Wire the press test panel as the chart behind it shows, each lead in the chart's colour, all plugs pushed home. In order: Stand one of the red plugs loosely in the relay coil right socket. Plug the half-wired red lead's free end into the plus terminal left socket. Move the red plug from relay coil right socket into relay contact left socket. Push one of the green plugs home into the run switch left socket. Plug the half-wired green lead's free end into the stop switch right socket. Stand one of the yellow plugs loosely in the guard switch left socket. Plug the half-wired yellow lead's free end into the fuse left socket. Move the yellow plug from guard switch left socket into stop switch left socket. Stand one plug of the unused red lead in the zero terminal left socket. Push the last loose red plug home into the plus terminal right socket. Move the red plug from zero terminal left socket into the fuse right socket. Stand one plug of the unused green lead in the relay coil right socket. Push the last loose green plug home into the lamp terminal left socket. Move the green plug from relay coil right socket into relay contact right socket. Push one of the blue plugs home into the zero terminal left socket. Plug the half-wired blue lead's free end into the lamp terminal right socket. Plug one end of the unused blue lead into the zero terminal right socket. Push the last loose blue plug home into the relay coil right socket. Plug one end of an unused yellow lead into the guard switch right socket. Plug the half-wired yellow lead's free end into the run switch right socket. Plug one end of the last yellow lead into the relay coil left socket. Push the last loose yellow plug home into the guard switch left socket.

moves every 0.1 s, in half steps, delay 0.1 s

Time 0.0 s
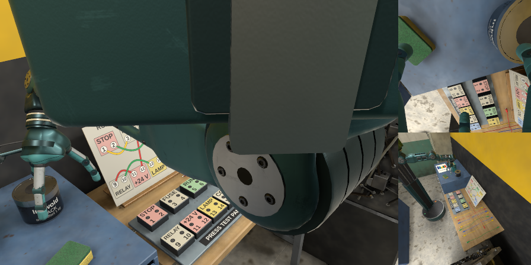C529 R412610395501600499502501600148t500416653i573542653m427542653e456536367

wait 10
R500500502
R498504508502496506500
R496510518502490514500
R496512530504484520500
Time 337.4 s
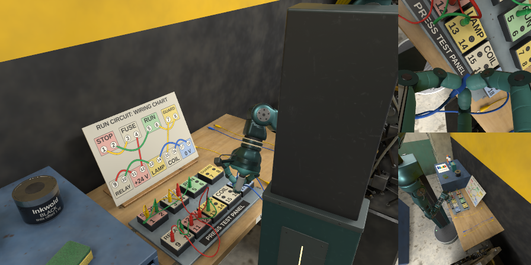C529 R521653445478595520521485597010t500486636i510506635m488507636e600614443

R487540494487500487500t500504498i501499500m504495496
R487542494487500487500i501499500m504495496
R488544496487500487500i501499500m504495496
R492544497487500487500i501499500m504495496
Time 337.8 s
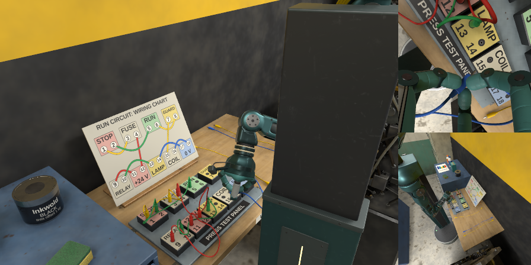C529 R518662444487599511520492598010t500487636i510506635m488507636e593614444

R497544500487500487500i501499500m504495496
R498544503487500487500i501499501m504495496
R496542502490500490500i501499501m504495496
R496536502493500492500i501499501m504495496
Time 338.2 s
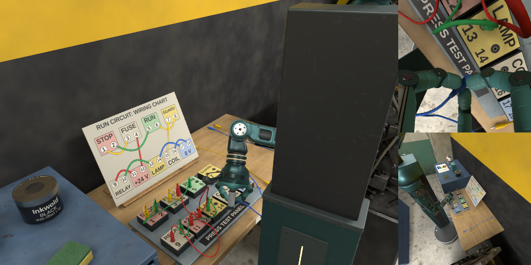C529 R518672443497600502520499598010t500487636i510506635m488507636e587614445

R493520505i500499500m504495496
R493504509i500499500m504495496
R488494511t500503498i497498498m504496497
R487488513t500502498i498499498m503497497
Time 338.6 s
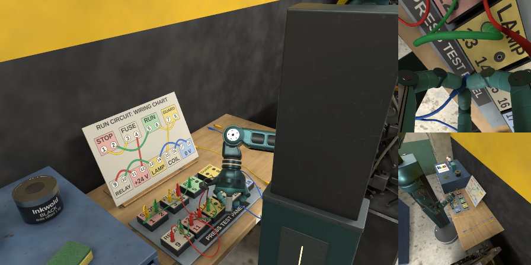C529 R517676444500600500520500598010t500486636i510506635m487507636e584614446

R487488513m504496497
R484490513t500503498m504496497
R484492513m504496497
R486496512m504496497
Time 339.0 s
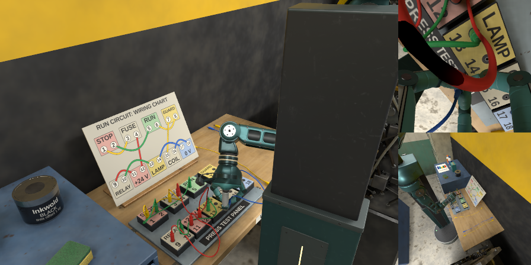C529 R513673447499600500520500598009t500486636i508505633m487507636e580613447

R492498507m504496497
R499498502i500500501m504496497
R504492498t500504497i499499499m505495496
R507484495t500505497i497498498m505495495
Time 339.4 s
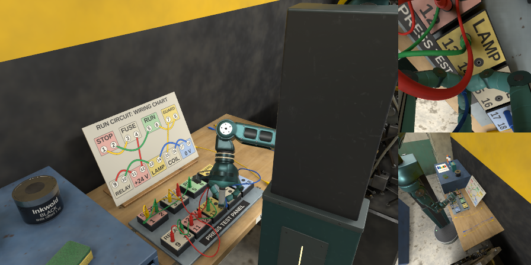C529 R512673449499600500520500598009t500486636i509505634m488507636e579613448

R500480497500498500500m506494495
R489482504500494500500m505495495
R476488514500486500500m505495496
R467496520500480500500m505495496
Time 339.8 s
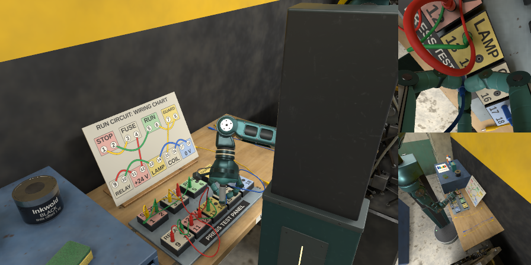C529 R511669449499600500516500599008t500487636i508505633m488507636e576613449

R468500518500480500500m505495496
R473500514500484500500m505495496
R485500509m505495496
R498500503500498500500m505495496
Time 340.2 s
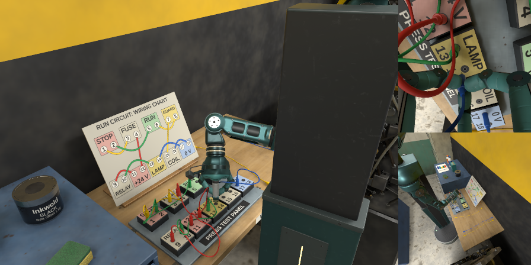C529 R504669452499600500503500600008t500487636i508505633m488507636e568611451

Rm505495496
Rm505495496
Rm505495496
R498500499m505495496
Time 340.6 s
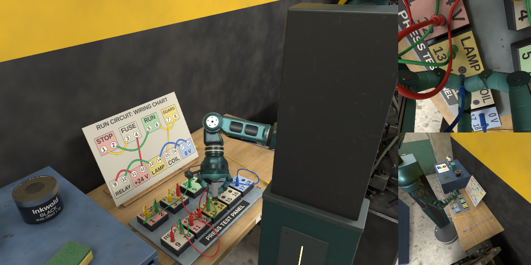C529 R504669452499600500503500600008t500487636i508505633m488507636e568611451

R497502498504500501500m505495496
R495506496509500505500m505495496
R500508497m505495496
R503508500m505495496
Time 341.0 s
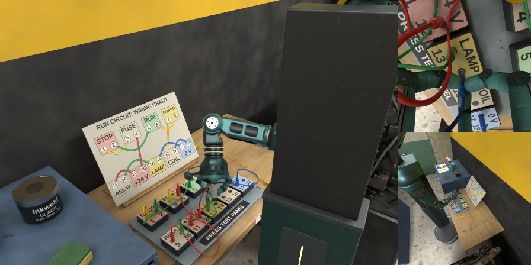C529 R504670452497600504503497600008t500487636i508505633m488507636e569611450

R503508502m505495496
R502508501m505495496
R500508500m505495496
R500508500m505495496
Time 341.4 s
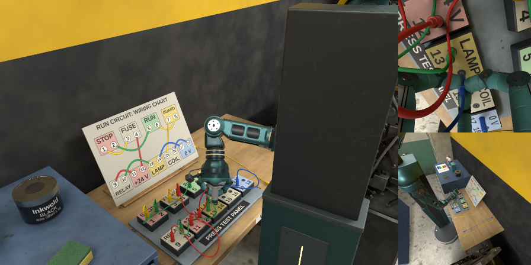C529 R504671452497600504503496600008t500487636i508505633m488507636e570611450

R500510500t500505497i497498498m506494495
R500510500t500506496i496497497m507493494
R500510500i495497497m508493494
Rm508493494
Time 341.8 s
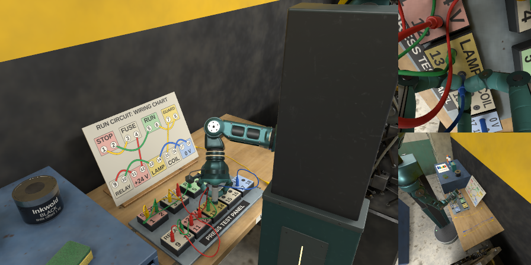C529 R504672452497600504503496600008t500487635i508504632m488507635e570611450

Rm508493494
Rm508493494
Rm508493494
Rm508493494
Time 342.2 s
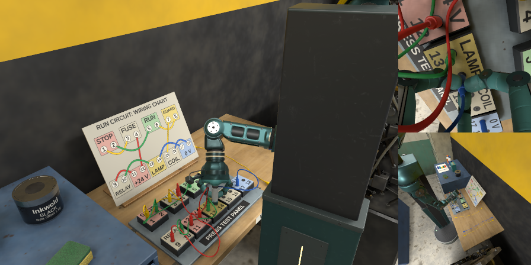C529 R504673452497600504503497600007t500487635i508504633m488507635e570611450

Rm508493494
R500500500m508493494
Rm508493494
Rm508492494
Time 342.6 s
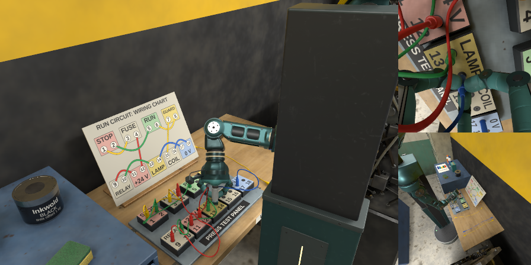C529 R504673452497600504503496600007t500487635i508504633m488507635e570611450

Rm508492494
Rt500505497i496497497m506494495
Rt500502499i498499499m502498498
Rt500499500i501500500m499500500
hold
Rt500498500i502501500m498501500
Rt500498500i502501500
hold
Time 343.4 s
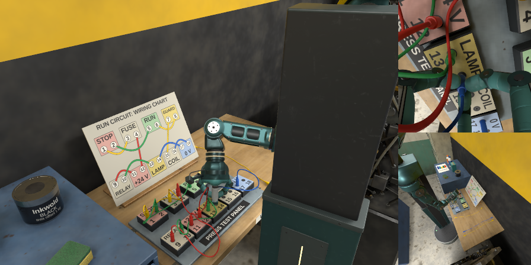C529 R504673452497600504503496600012t500484636i509505633m486508636e570611450

Ri502501501
Ri503502502
R504496498497500498500t500499501i504502503m500500501
R507492495492498494500
R505486497i502501502m499500501
R504484498i502501501
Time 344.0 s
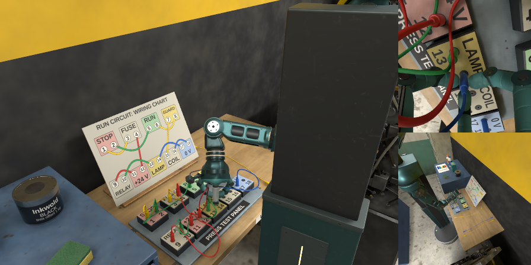C529 R505672452500600500502500600016t500483636i513508636m486508636e569611451

R504488498
R501496498
hold
Rt500503500i498499500m502499500
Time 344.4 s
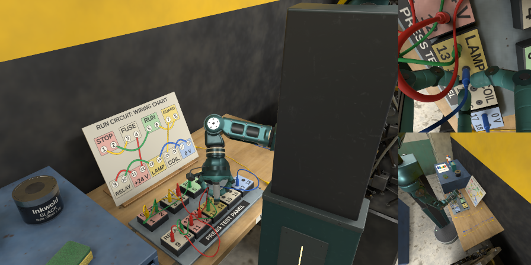C529 R506670451500600500502500600018t500483637i515509637m485509637e569611451

Rt500505500i496497500m504497500
Rt500505500
Rt500505500i495497500m505497500
Rt500505500i495497500m505497500
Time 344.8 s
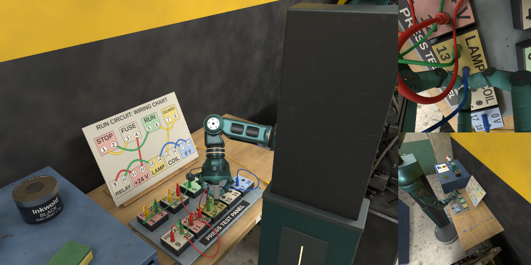C529 R505670451500600500502500600008t500489637i511506637m489506637e569611451

Rt500505500i495497500m505497500
Rt500503497i494497495m505497495
Rt500513488i482490482m517490482
Rt500520479i474485468m526485468
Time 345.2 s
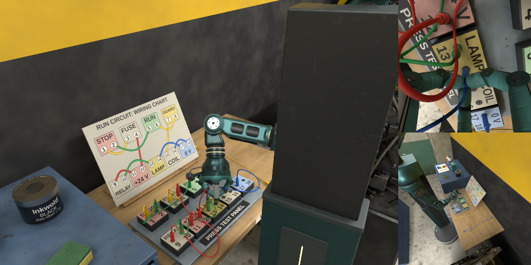C529 R505670451500600500502500600006t500490637i510506638m490506638e569611451

Rt500523477i471483463m529483464
hold
R501504498
R500508500
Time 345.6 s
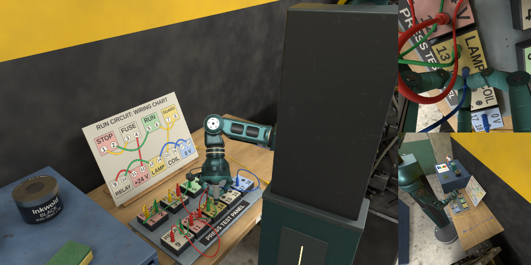C529 R505670451500600500502500600006t500490637i510506638m490506637e569611451

R502514501
R502518501
R502520501
R503524500
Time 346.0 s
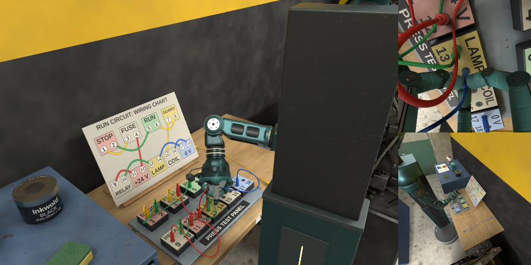C529 R505671451499600500502500600006t500490637i510506637m490506637e569611451

R503526500i471483466
R503526500500500497500
hold
hold
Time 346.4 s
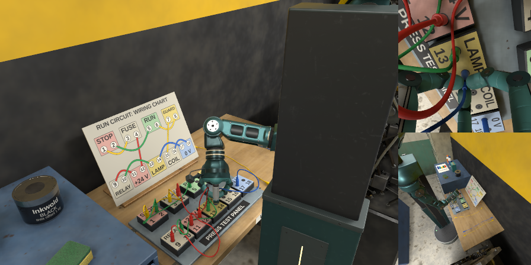C529 R505672451499600500502500600006t500489636i510506636m490506637e568611451

R503512500t500519483i475486474m526485473
R501500498500500500500t500508494i489493492m512493492
R500496500t500499500i499500500m501500500
R500488500i501500500m499500500
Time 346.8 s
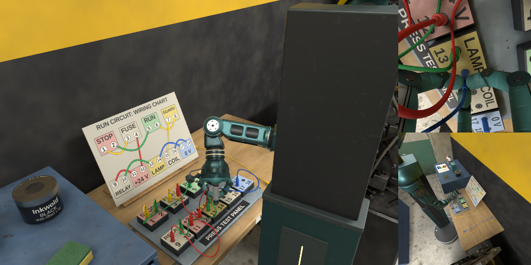C529 R505671452500600500502500600006t500489637i510506637m490506638e569611451

R501466498500502503500t500498500i502501500m498501500
R501446498504502508500t500500499i501500500m500500499
R506428502514492521500t500495500i504503500m496502500
R514420508523482536500t500492500i507504500m493504500
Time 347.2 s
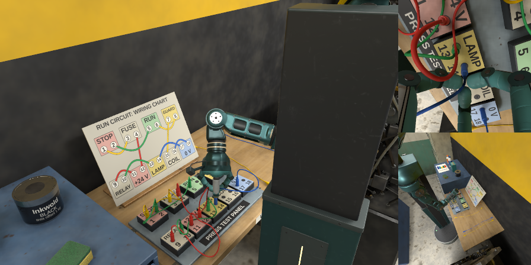C529 R505660452491599505500495600010t500487636i511507637m489507637e573612449

R533432523530470542500m494504500
R552450544538460543500t500496500i504502500
R565472559543454539500
R572492567544450532500
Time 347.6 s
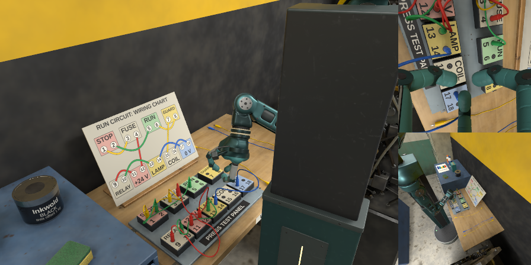C529 R514649461457587522479467592024t500480637i517510637m483510637e594614443

R569504570545448523500
R566510568545446518500
R565512567543444511500
R565512567542442502500
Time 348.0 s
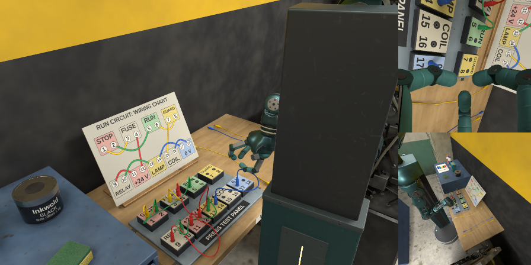C529 R528649476434571524454437562024t500480637i518510637m483510637e607612431

R566514568541440497500
R567518571537436491500
R567522571534436486500
R565524569532434482500
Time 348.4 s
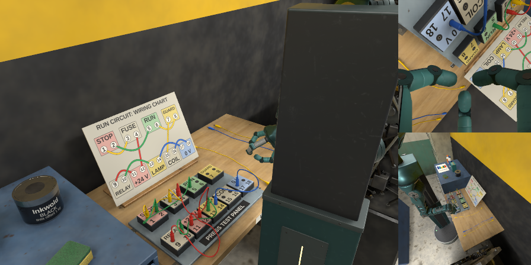C529 R542652490428569510432428515024t500480637i518510637m483510637e599612429

R561524568527434478500
R561526568524434473500
R559526567519434469500
R557526566516436467500
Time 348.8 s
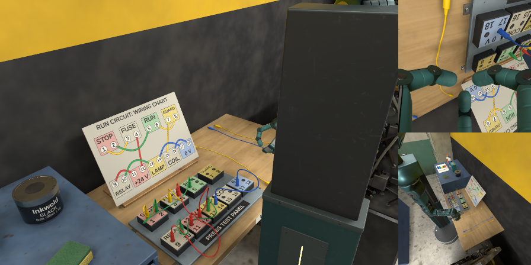C529 R556658504442581489426442466024t500480637i518510637m482510637e592614442

R555526566511436463500
R554528563508436461500
R551526561502438458500
R550526560499440456500
